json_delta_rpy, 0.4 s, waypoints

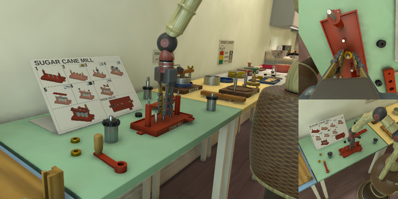R 508 227 65, 0 0 -100, 99 -14 0, 28. Base. Camera -101 991 355, 65 -72 -25, -73 -68 3

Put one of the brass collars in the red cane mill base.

{"arm": {"position": {"x": -0.5, "y": 0.1, "z": -10.3}, "grip": 0.14}, "base": {"forward": 0.1, "left": 0.0, "turn_left": 0.0}}
